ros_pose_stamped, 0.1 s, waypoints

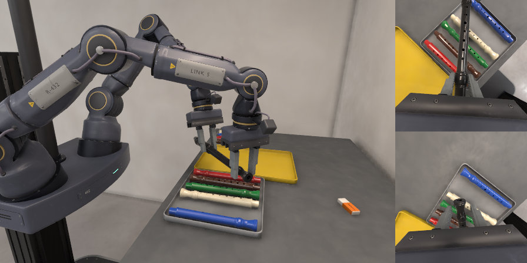R 620 -21 118, -1 1 -100, -76 -64 0, 42. L 494 127 113, 22 -27 -94, -77 -64 0, 29. Camera 661 -582 401, -26 92 -30, 96 28 0
right_pose: {position: {x: 0.6196, y: -0.0211, z: 0.1182}, orientation: {x: -0.907, y: 0.421, z: 0.004, w: 0.001}}
right_gripper: {position: 0.0419}
left_pose: {position: {x: 0.4942, y: 0.1274, z: 0.1133}, orientation: {x: 0.892, y: -0.417, z: 0.158, w: 0.075}}
left_gripper: {position: 0.0286}

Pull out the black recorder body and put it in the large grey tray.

right_pose: {position: {x: 0.6198, y: -0.0210, z: 0.1124}, orientation: {x: -0.905, y: 0.425, z: -0.001, w: 0.001}}
left_pose: {position: {x: 0.4943, y: 0.1281, z: 0.1134}, orientation: {x: 0.894, y: -0.412, z: 0.159, w: 0.074}}
left_gripper: {position: 0.0002}
